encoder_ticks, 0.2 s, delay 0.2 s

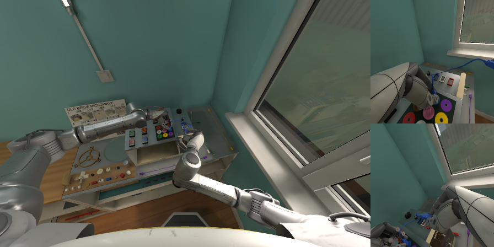R joints 16 13 -64 116 -45 -94 142, 526 -11 1116, 75 44 -50, 50 -86 0, 1, tips 16 38 134, 17 61 135, 7 48 69, -11 47 61. L joints 45 50 -62 104 66 -36 37, 627 99 1042, -21 -43 -88, -87 50 -3, 1, tips 16 -37 134, 18 -60 136, 7 -49 69, -11 -46 60. Torso joints 940. Base. Head 0 49. Camera 132 1 1636, 66 0 -75, 0 -100 0
2233,2200,1319,3367,1531,978,3665,1,16,38,134,17,61,135,7,48,69,-11,47,61,2561,2621,1338,3227,2799,1644,2467,1,16,-37,134,18,-60,136,7,-49,69,-11,-46,60,940,0,0,2048,2048,2602

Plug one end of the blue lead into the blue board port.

2234,2200,1319,3368,1532,978,3664,0,19,45,133,18,54,133,7,48,68,-11,46,61,2558,2619,1336,3225,2798,1645,2467,17,15,-28,134,16,-73,135,7,-48,78,-11,-44,72,939,0,0,2048,2047,2602
